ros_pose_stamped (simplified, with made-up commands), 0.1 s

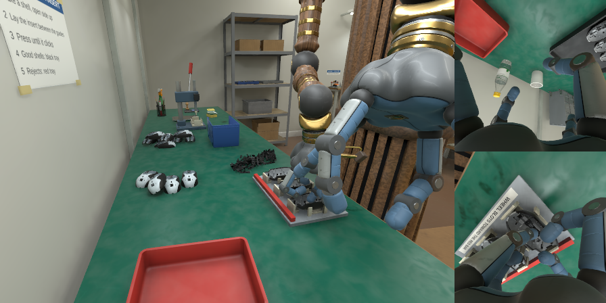R 272 160 43, -10 1 -99, 99 1 -10, 6, tips 0 8 173, 34 0 132, 0 34 132, -34 0 132. L 438 472 248, 39 24 -89, -92 6 -38, 72, tips 0 46 179, 146 0 158, 0 -46 179, -146 0 158. Camera 651 645 401, -23 -91 -35, -97 25 -1
right_pose: {position: {x: 0.2723, y: 0.1599, z: 0.0432}, orientation: {x: -0.701, y: -0.711, z: 0.033, w: 0.040}}
right_gripper: {position: 0.0062}
right_thumb: {thumb_x: 0.0000, thumb_y: 0.0082, thumb_z: 0.1733}
right_index: {index_x: 0.0338, index_y: 0.0002, index_z: 0.1320}
right_middle: {middle_x: 0.0001, middle_y: 0.0340, middle_z: 0.1324}
right_ring: {ring_x: -0.0343, ring_y: 0.0002, ring_z: 0.1320}
left_pose: {position: {x: 0.4379, y: 0.4719, z: 0.2482}, orientation: {x: -0.683, y: 0.692, z: -0.053, w: 0.227}}
left_gripper: {position: 0.0720}
left_thumb: {thumb_x: 0.0000, thumb_y: 0.0456, thumb_z: 0.1787}
left_index: {index_x: 0.1457, index_y: 0.0000, index_z: 0.1577}
left_middle: {middle_x: 0.0003, middle_y: -0.0460, middle_z: 0.1785}
left_ring: {ring_x: -0.1458, ring_y: 0.0000, ring_z: 0.1577}

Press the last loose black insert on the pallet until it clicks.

right_pose: {position: {x: 0.2761, y: 0.1593, z: 0.0272}, orientation: {x: -0.702, y: -0.710, z: 0.036, w: 0.040}}
right_gripper: {position: 0.0209}
right_thumb: {thumb_x: 0.0000, thumb_y: -0.0068, thumb_z: 0.1823}
right_index: {index_x: 0.0340, index_y: 0.0003, index_z: 0.1319}
right_middle: {middle_x: 0.0004, middle_y: 0.0344, middle_z: 0.1329}
right_ring: {ring_x: -0.0343, ring_y: -0.0005, ring_z: 0.1319}
left_pose: {position: {x: 0.4392, y: 0.4726, z: 0.2481}, orientation: {x: -0.683, y: 0.692, z: -0.052, w: 0.226}}
left_gripper: {position: 0.0718}
left_thumb: {thumb_x: 0.0000, thumb_y: 0.0453, thumb_z: 0.1787}
left_index: {index_x: 0.1449, index_y: 0.0000, index_z: 0.1584}
left_middle: {middle_x: 0.0003, middle_y: -0.0459, middle_z: 0.1782}
left_ring: {ring_x: -0.1459, ring_y: 0.0000, ring_z: 0.1577}
